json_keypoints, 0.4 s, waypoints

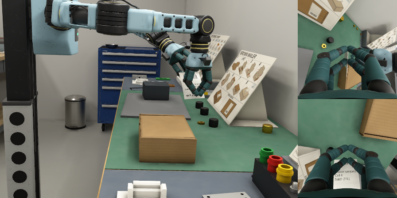R 534 -383 147, 3 0 -100, -100 0 -3, 0, tips 19 -5 131, 19 8 130, -19 6 130, -19 -7 130. L 549 -266 200, 50 -65 -58, 0 -67 74, 0, tips 19 7 131, 19 -7 130, -19 -6 131, -19 7 130. Base. Camera 152 -1402 357, 20 95 -22, 98 -19 4
{"right": {"points": [531.1, -382.0, 267.2, 544.1, -382.5, 147.5, 524.1, -382.5, 147.0], "thumb": [18.6, -5.1, 130.6], "index": [18.6, 8.1, 130.3], "middle": [-18.6, 6.1, 130.2], "ring": [-18.6, -7.0, 130.1]}, "left": {"points": [488.9, -188.4, 268.9, 548.6, -272.6, 207.0, 548.7, -259.2, 192.1], "thumb": [18.7, 6.6, 130.7], "index": [18.6, -6.7, 130.0], "middle": [-18.6, -6.0, 130.7], "ring": [-18.6, 7.3, 130.1]}, "base": [0.0, 0.0, 0.000]}

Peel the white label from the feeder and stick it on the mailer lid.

{"right": {"points": [530.9, -382.5, 267.1, 543.9, -383.0, 147.4, 523.9, -382.9, 146.9], "thumb": [18.6, -2.7, 129.7], "index": [18.6, 3.9, 129.1], "middle": [-18.6, 2.8, 128.6], "ring": [-18.6, -3.8, 128.7]}, "left": {"points": [489.5, -188.5, 269.7, 548.6, -272.8, 207.3, 548.5, -259.5, 192.4], "thumb": [18.7, 5.2, 129.4], "index": [18.6, -4.1, 128.8], "middle": [-18.6, -2.9, 128.7], "ring": [-18.6, 4.9, 128.9]}, "base": [-6.9, -14.8, -0.013]}
